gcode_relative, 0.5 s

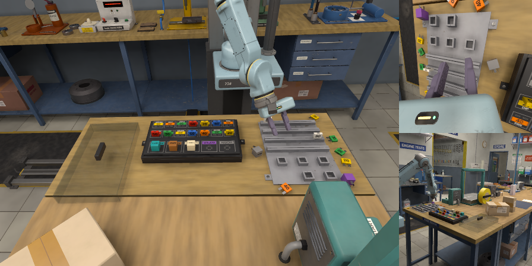R 637 61 970, 51 33 -79, 27 -94 -22, 33. Base. Camera 1219 -159 1485, -75 -3 -66, 0 100 -5

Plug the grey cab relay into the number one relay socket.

G91 G1 X5.0 Y-21.8 Z-8.2 A-6.0 B13.8 C4.5 S33.5
